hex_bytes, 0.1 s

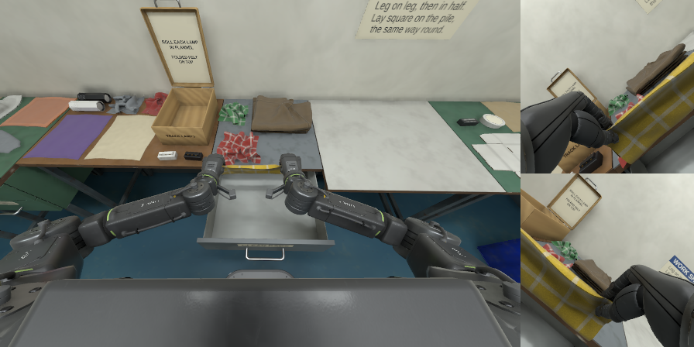R 81 502 373, -3 85 53, -4 -53 85, 0, tips 13 30 106, 19 42 106, 4 43 107, -11 38 102, -23 39 92. L -134 502 371, 3 85 53, -4 53 -85, 0, tips 12 -30 106, 16 -43 106, 3 -43 107, -10 -38 102, -23 -39 92. Base. Head 0 56. Camera 1389, 0 83 56, 100 0 0

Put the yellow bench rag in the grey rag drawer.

7D67D683F800800800FED800800800800800800800800800800800800800800800829828844800800800FFF800800800800800800800800800800800800800800800800800800800800
